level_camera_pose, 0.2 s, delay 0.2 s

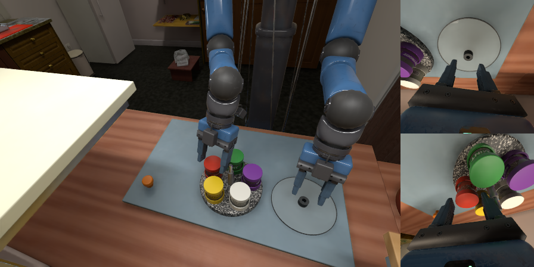R -12 461 334, -20 94 -27, 81 0 -59, 63. L 221 485 239, -18 94 -29, 86 0 -52, 48. Base. Camera 553, -7 72 70, 99 10 0
R497615334480594473581500441063 L555621310482594471586500448048 B500500500

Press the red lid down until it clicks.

R496611332480594472581500441063
